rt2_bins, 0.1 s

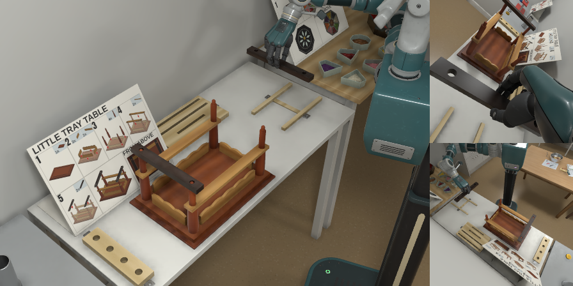R 442 -296 275, 0 0 -100, 34 94 0, 26, tips 16 27 125, 21 68 127, 4 68 127, -10 40 66, -21 39 59. Base. Camera 83 1264 1308, 27 -70 -66, -93 -36 1

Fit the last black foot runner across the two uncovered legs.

0 132 146 128 128 128 128 225 128 128 128 128 128 128 128 128 128 128 128 128 128 128 128 128 128 128
